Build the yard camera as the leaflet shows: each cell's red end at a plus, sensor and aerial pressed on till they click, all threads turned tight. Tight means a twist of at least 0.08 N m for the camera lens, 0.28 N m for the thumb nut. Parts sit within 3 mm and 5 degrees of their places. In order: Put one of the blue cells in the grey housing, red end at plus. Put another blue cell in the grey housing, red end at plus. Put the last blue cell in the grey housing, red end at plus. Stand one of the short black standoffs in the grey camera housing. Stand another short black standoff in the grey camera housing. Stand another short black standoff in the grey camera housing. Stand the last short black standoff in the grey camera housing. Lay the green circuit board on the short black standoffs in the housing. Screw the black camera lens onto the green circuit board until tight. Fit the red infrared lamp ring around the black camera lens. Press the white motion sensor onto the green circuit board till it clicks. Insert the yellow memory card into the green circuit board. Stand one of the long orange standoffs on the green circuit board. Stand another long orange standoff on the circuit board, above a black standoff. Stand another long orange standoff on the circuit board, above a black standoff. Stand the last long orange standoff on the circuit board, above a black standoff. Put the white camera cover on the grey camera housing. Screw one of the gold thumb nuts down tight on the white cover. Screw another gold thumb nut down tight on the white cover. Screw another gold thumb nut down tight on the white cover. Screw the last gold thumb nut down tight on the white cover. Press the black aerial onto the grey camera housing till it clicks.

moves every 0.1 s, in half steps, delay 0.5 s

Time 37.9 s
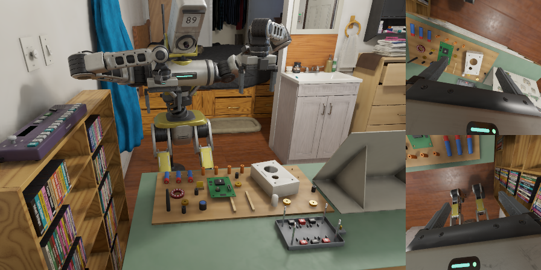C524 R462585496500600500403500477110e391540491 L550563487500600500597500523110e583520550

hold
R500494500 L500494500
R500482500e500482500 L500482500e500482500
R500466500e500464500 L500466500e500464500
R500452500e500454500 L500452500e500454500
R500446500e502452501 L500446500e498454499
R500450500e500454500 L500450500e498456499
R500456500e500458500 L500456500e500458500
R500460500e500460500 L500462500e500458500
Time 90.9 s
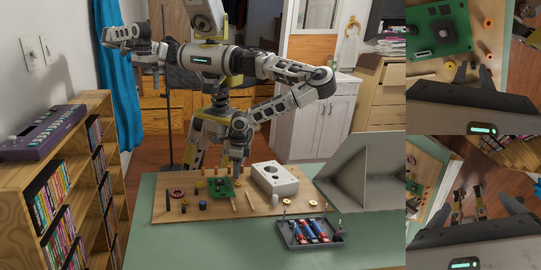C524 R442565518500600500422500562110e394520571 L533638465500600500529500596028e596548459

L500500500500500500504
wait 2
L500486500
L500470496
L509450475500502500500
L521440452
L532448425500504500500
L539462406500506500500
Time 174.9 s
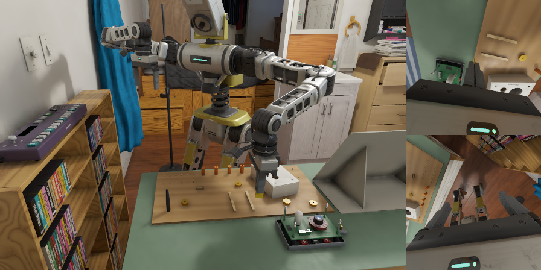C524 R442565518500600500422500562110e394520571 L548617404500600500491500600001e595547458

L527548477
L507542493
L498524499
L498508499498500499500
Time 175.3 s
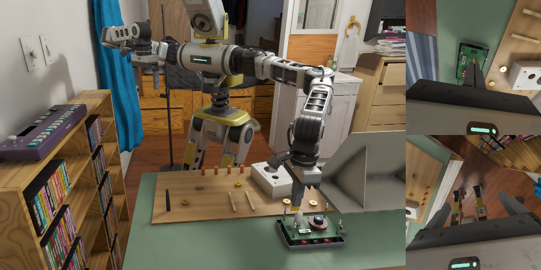C524 R442565518500600500422500562110e394520571 L567617389499600500490500600001e591548456

hold
hold
hold
hold
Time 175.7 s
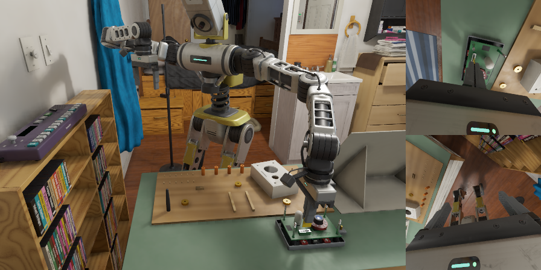C524 R442565518500600500422500562110e394520571 L571625386499600500491500600001e587551454

hold
L499508502
L499516502500498500500
L497518501
L498514499
L500508500
hold
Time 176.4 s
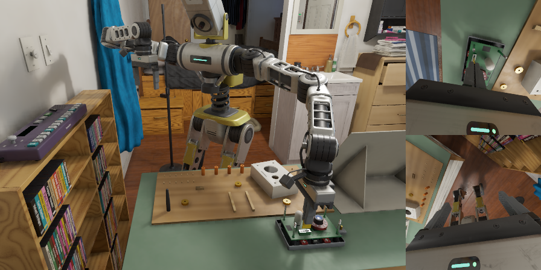C524 R442565518500600500422500562110e394520571 L571625386500600500491500600001e587552454

hold
hold
L500506500
L500510500
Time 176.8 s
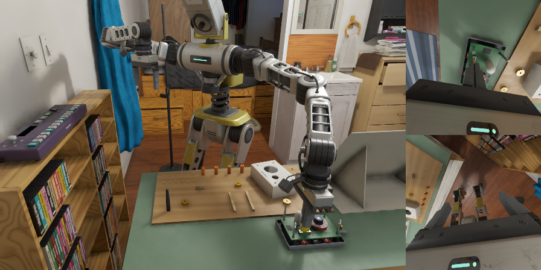C524 R442565518500600500422500562110e394520571 L571629386500600500490500600001e586553453

L500510500
L500508500
L500506500
hold
hold
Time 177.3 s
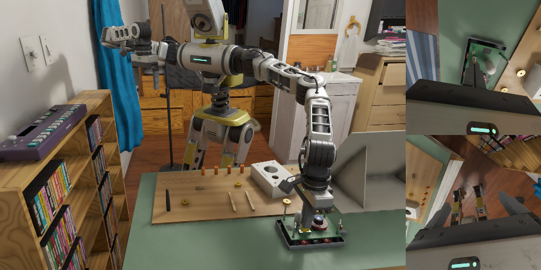C524 R442565518500600500422500562110e394520571 L571630386500600500490500600001e586553453

L500502500500500500512
hold
L500502500
hold
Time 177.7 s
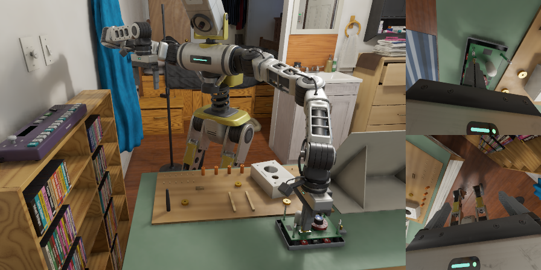C524 R442565518500600500422500562110e394520571 L571631386500600500490500600001e586554453

hold
hold
L500484500
L499466502
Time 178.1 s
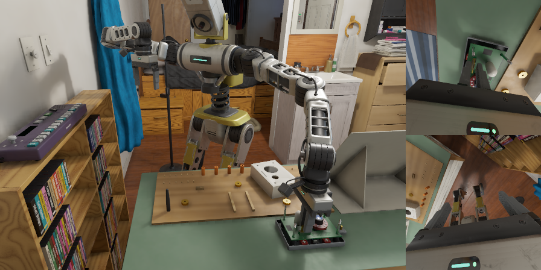C524 R442565518500600500422500562110e394520571 L571631386500600500490500600013e586554453

L497440512501498498500
L490428530501496498503
L480446561501492498500
L469476589501488498500
L464498608501486498500
L461508615502486497505
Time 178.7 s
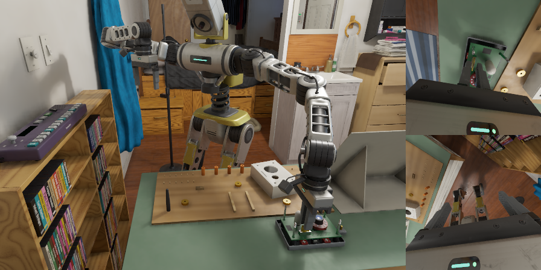C524 R442565518500600500422500562110e394520571 L570626386500600500490500600013e589551454

L460512617502486497500
L460512617502484497500
L459512619504484498500
L459512619504484498505
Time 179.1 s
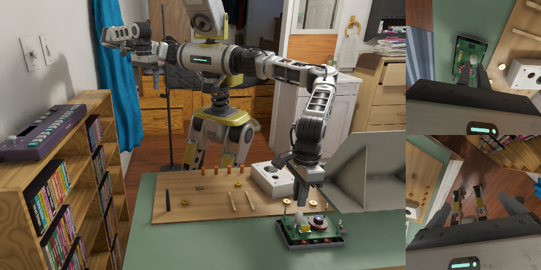C524 R442565518500600500422500562110e394520571 L565617401501600500484501599016e601544463

L460514617504484498500
L461512615501486498500
L459512616501486498500
L459512616504484498504
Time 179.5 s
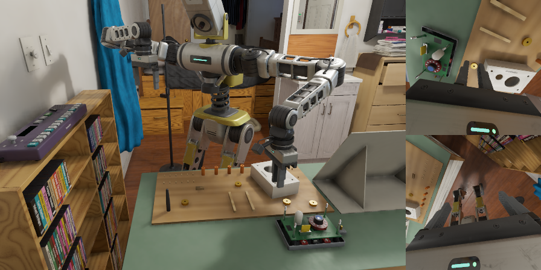C524 R442565518500600500422500562110e394520571 L557619426504600500473501596021e608541470

L462516607504486498500
L469522596502488497500
L478528564501492498500
L490530530
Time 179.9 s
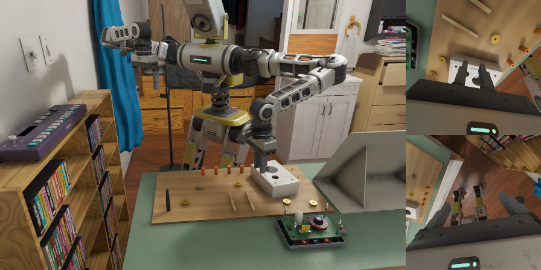C524 R442565518500600500422500562110e394520571 L548621451506600501463501593026e609541470

L497520508502498501500
hold
hold
hold
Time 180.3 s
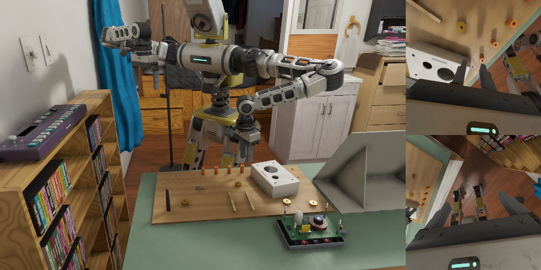C524 R442565518500600500422500562110e394520571 L540625473508600503454500589030e603547465

hold
L498508499
L499518497
L498526499
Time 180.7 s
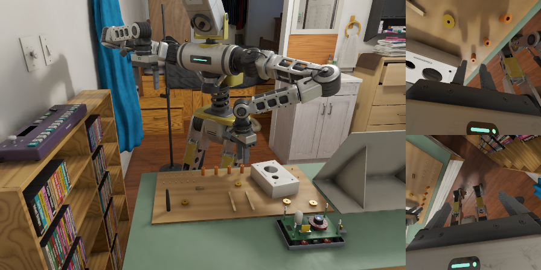C524 R442565518500600500422500562110e394520571 L540629474507600504453500588030e603548465

L500528500
L500526500
L500520500
L500510500
L500504500
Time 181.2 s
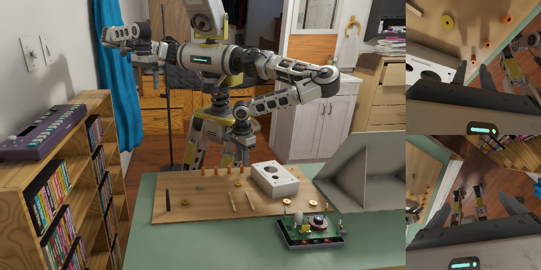C524 R442565518500600500422500562110e394520571 L540632474507600504453500588030e602549464

hold
hold
L500500500500500500479
hold
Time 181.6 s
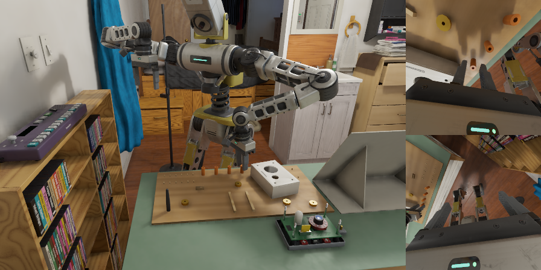C524 R442565518500600500422500562110e394520571 L540636474507600504453500588030e601551463

hold
hold
hold
hold
L500482500
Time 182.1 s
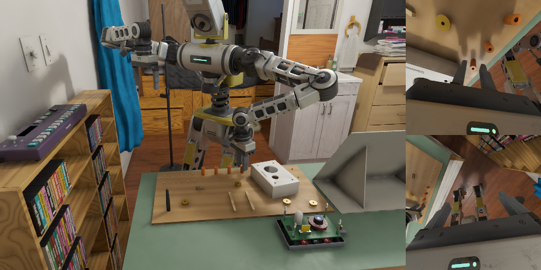C524 R442565518500600500422500562110e394520571 L540636474507600504453500588013e600551463

L501460498
L508434491
L518420476
L539432447500502500500
L560456417501504498500
L572476399501506498500
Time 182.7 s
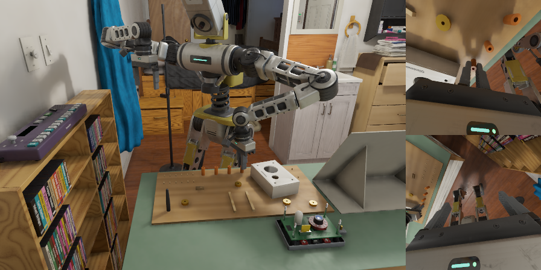C524 R442565518500600500422500562110e394520571 L540634474507600504453500588012e602549464

L574484396500506500500
L577488395498506499500
L577488395498506499500e511494516
L577490395498506499500e504504505
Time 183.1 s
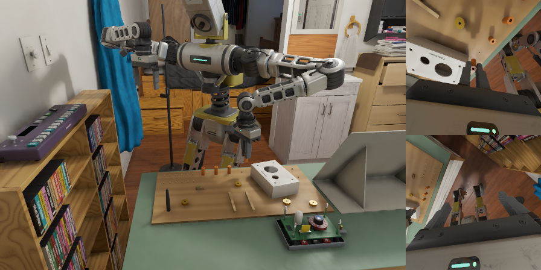C524 R442565518500600500422500562110e394520571 L546619466507600504454500589012e610539472

L577490395498506499500
L577490395498506499500
L574490396498506499500
L571494401500506500500
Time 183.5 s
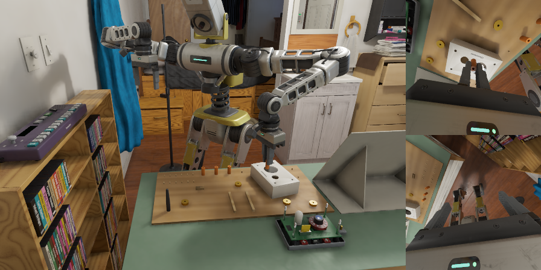C524 R442565518500600500422500562110e394520571 L562616444508600504458500591012e614534478

L566498409500506500500
L549508434
L528516461
L511514483
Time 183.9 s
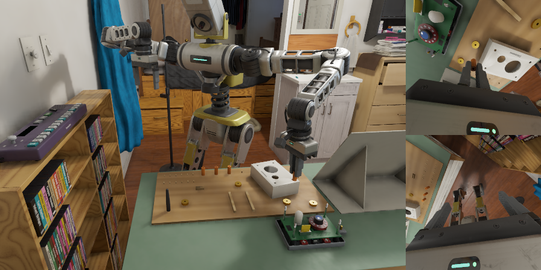C524 R442565518500600500422500562110e394520571 L579613421508600504461500592012e612536475

L502506497498502499500
hold
L500500500
hold
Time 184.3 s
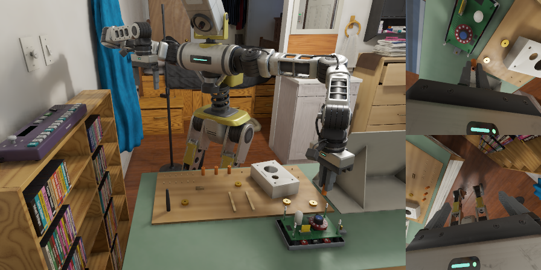C524 R442565518500600500422500562110e394520571 L591614405507600504464499593012e607541469

hold
hold
L498512499
L498524499
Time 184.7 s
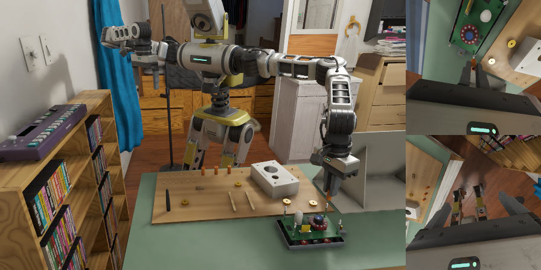C524 R442565518500600500422500562110e394520571 L592615403508600503465500594012e607541469

L498528499
L498522499
L500514500
hold
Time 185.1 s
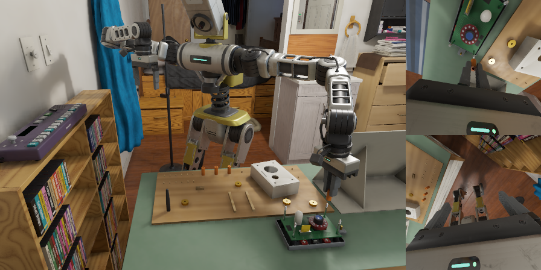C524 R442565518500600500422500562110e394520571 L592616403508600503465500594012e607541468

hold
hold
L500512500
L500526500
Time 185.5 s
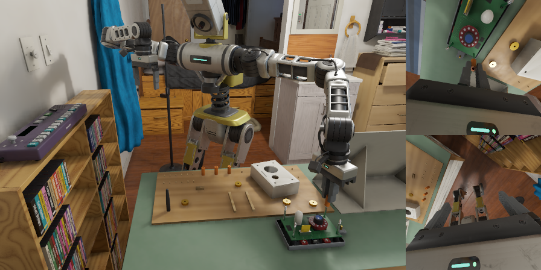C524 R442565518500600500422500562110e394520571 L591621403508600503465500594012e606542467

L500538500
L500540500
L500534500
L500524500
L500514500
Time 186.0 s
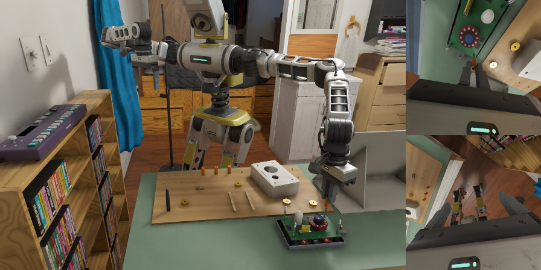C524 R442565518500600500422500562110e394520571 L591622403508600503465500594012e605543467

L498506499500500500510
L500502500500500500508
hold
hold
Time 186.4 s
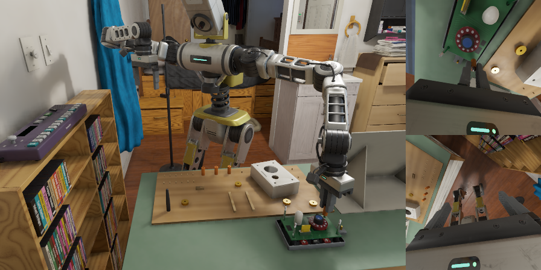C524 R442565518500600500422500562110e394520571 L592630403508600503465500594012e603545465

L500498500
hold
hold
hold
